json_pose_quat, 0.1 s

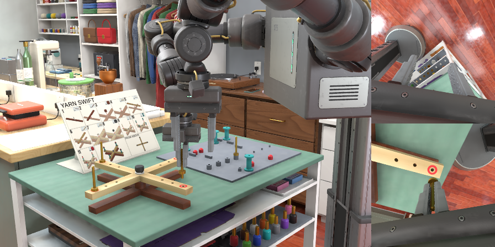R 386 -163 153, 0 0 -100, -96 29 0, 7. L 401 259 335, 0 0 -100, 96 -27 0, 60. Base. Camera 509 1138 600, -10 -97 -24, -99 11 -1
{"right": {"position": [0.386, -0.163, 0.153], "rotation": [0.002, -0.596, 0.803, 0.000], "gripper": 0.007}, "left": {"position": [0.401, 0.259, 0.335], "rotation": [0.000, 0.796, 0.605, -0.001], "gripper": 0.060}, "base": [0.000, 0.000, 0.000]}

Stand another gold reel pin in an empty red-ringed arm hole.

{"right": {"position": [0.384, -0.169, 0.139], "gripper": 0.000}}
